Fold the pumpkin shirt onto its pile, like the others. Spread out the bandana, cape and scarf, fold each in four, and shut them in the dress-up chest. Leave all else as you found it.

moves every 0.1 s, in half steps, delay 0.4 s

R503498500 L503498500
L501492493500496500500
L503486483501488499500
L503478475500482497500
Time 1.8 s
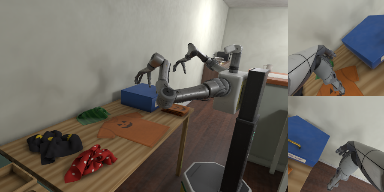C518 R591577716500600500422500563104t509490633i525612635m507613635r489613631e679559742 L505588605500600500578500437104t509510633i525388635m507387635r489387631e537582514

L501474470500480497500
L501472467499476496500e504468487
L503470463499474496500e510450476
L501466459499472496500e517438466
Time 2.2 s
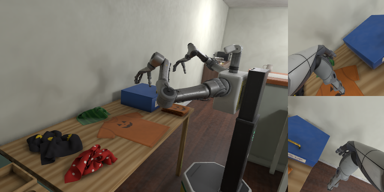C518 R591577716500600500422500563104t509490633i525612635m507613635r489613631e679559742 L504586603501600501581500442104t509510633i525388635m507387635r489387631e537581513

L501464456500470494500e520436469
L501462456500468494500e520438474
L501462456500468494500e521442476
L500462452500468494500e523444480
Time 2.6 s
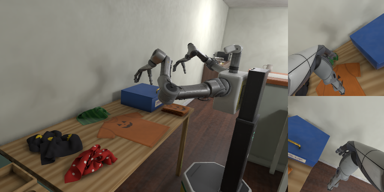C518 R590578716500600500422500563104t509490633i525612635m507613635r489613631e679559742 L504581596504600500590497457104t509510633i525388635m507387635r489387631e539574509

L501460450500466494500e521454482
L503458449499464496500e520456486
L501458450499464496500e516460493
L500458449500466494500e516466493
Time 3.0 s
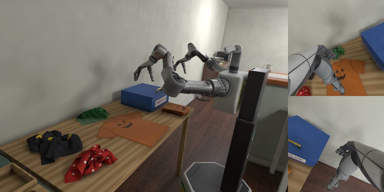C518 R591577716500600500422500563104t509490633i525612635m507613635r489613631e679559742 L504573587508600502597493479104t509510633i525388635m507387635r489387631e544560502

L500460449500466494500e513472496
L501460450500466494500e510474499
L503460452499466496500e507478501
L503462455499468496500e503486503
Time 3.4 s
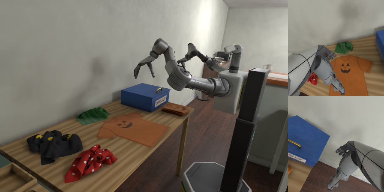C518 R591577716500600500422500563104t509490633i525612635m507613635r489613631e679558742 L504565576511599505599489505104t509510633i525388635m507387635r489387631e549550498

L503464458499470496500e506480503
L501468462499474496500e513466501
L501474470499480496500e514468500
L503480477500484497500e513474499
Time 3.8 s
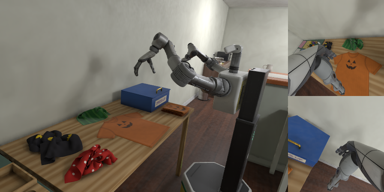C518 R591577716500600500422500563104t509490633i525612635m507613635r489613631e679559742 L504557566513599508594485529104t509510633i525388635m507387635r489387631e553543496

L503482480499484499500e511474500
L503482480499486499500e513472501
L503482483500488497500e513474501
L503484483501488499500e513474501
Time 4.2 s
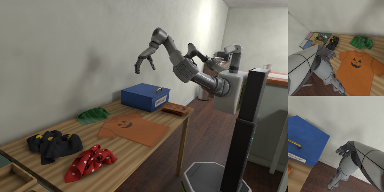C518 R591577716500600500422500563104t509490633i525612635m507613635r489613631e679559742 L504551559515598510587482545104t509510633i525388635m507387635r489387631e557537495

L504484482499488499500e513474501
L504482479499486499500e516472501
L503482480499486499500e514472503
L503488486500490500500e510480501
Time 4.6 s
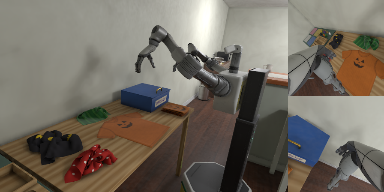C518 R591577716500600500422500563104t509490633i525612635m507613635r489613631e679559742 L504548555516598512582480554104t509510633i525388635m507387635r489387631e560532494

hold
L503498500
hold
hold
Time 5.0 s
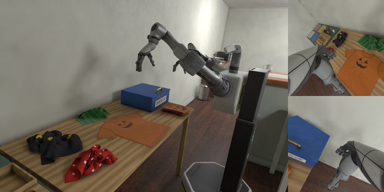C518 R591577716500600500422500563104t509490633i525612635m507613635r489613631e679559742 L504545551516598513576479562104t509510633i525388635m507387635r489387631e563527494

hold
L506496500
L508494500
hold
hold
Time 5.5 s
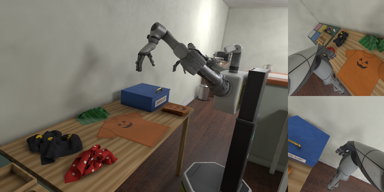C518 R590577716500600500422500563104t509490633i525612635m507613635r489613631e679559742 L503545551516598513575479562104t509510633i525388635m507387635r489387631e564526494

hold
B500501500
B498506501
B494513502
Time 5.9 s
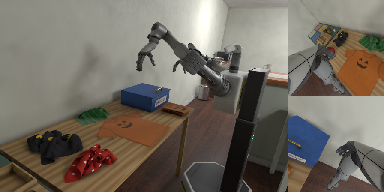C518 R591577716500600500422500563104t509490633i525612635m507613635r489613631e679559742 L504544551516598513576479562104t509510633i525388635m507387635r489387631e564526493

B490521504
B487529505
B484536506
B481543507
B478549509
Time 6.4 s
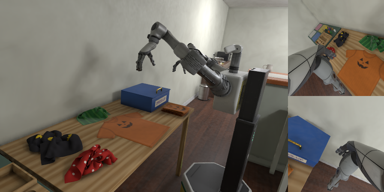C518 R590578714500600500422500562104t509490633i525612635m507613635r489613631e678559740 L504544549516598513575480562104t509510633i525388635m507387635r489387631e563526491

B476554509
B474558510
B473562511
B471565511
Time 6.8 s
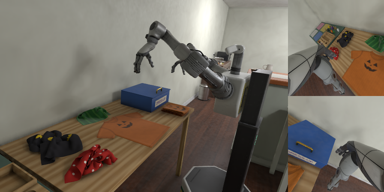C518 R584577696500600500421500561104t509490633i525612635m507613635r489613631e672558724 L500544530515598514574480564104t509510633i525388635m507387635r489387631e561526473

B470566511
B470567512
B471566512
B471565511
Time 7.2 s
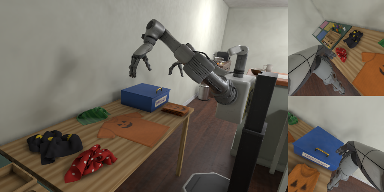C518 R574577668500600500419500559104t509490633i525612635m507613635r489613631e661558699 L496544499515598514572479566104t509510633i525388635m507387635r489387631e558526444

B472563511
B473560510
B475555510
B478550509
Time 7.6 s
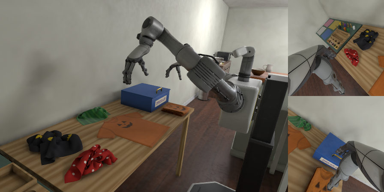C518 R563577634500600500417500556104t509490633i525612635m507613635r489613631e650558668 L491544463515598515570479568104t509510633i525388635m507387635r489387631e555526411

B481545508
B483539506
B486531505
B489523504
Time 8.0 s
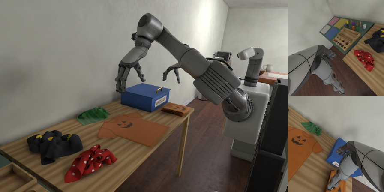C518 R555577604500600500415500553104t509490633i525612635m507613635r489613631e641559641 L488545430514598515568479570104t509510633i525388635m507387635r489387631e554526380

B493516503
B496508502
hold
hold
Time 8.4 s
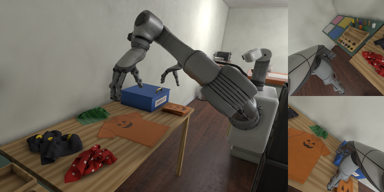C518 R550577584500600500414500552104t509490633i525612635m507613635r489613631e635559622 L486545409514598516567479572104t509510633i525388635m507387635r489387631e553526361

hold
hold
hold
hold
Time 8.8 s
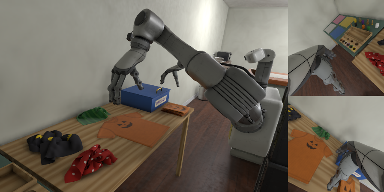C518 R549577579500600500414500551104t509490633i525612635m507613635r489613631e634559618 L486545404514598516566479572104t509510633i525388635m507387635r489387631e553526355

hold
R503506500m500499500r500499500 L506510523499508501500t500499500i500501500m500501500r500501500
R504514499t501504501i500496501m500496500r500496500 L509522542499516501500t501496501i500504501m500504500r500504500
R503520497t501507501i500493501m500493500r500493500 L510532558500524503500t501493500i500507500m500508500r500508500e487504507
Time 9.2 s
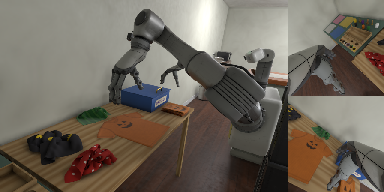C518 R549577579500600500414500551104t509490633i525612635m507613635r489613631e633558618 L486544404514598516566479572104t509510633i525388635m507387635r489387631e553526355

R504522496t502510500i500490500m500490500r500491500 L510536566500528503500t501491500i500509500m500510500r500510500
R503524494t502510500i500490499m500489500r500490500 L512542573499530504500t502490500i500510500m500510500r500510500
R504526496t502510500i500491499m500489500r500489500 L513544581500532506500t502490500i500510500m500510500r500510500
R504528496t502509500i500491500m500489500r500489500 L513550586501534504500t502490500i500510500m500511500r500510500
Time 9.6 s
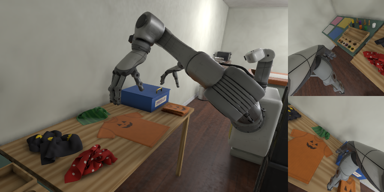C518 R549579579500600500414500551104t509491633i525611635m507611635r489611631e634559618 L487547408514598514570480568103t509508633i525389635m506389635r489388631e553526356

R504530493t502510500i500490500m500490500r500489500 L513552589501536504500t502489500i500510500m500511500r500511500
R501532493t502510500i500489500m500489500r500489500 L513552592500538506500t502489500i500510500m500511500r500511500
R503532494t500503500i500498500m500499500r500495500 L513554595500538506500t500495500i500503500m500501500r500506500
R503530494t501517498i499491499m500495499r500496500 L513554595501538504500t501482498i499510499m500505499r500505500e476472544
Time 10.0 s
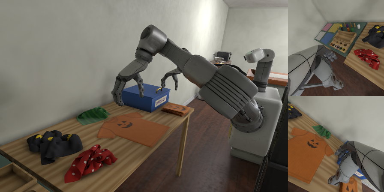C518 R549584578500600500414500551078t511504634i525598635m506598635r489599631e634562618 L488556423514599510584483552078t511496634i525402636m506402635r489401631e550525358

R504530493500498500500t500499500i500498500m500498500 L515552593501538504500t500501500i500502500m500503500r500502500
R504528493t500501500i500497500m500496500r500498500 L515548588500536506500t500501500m500501500
R503526494 L513548583500534506500i501499500m500501500
R503526494 L512546576501532504500m500501500
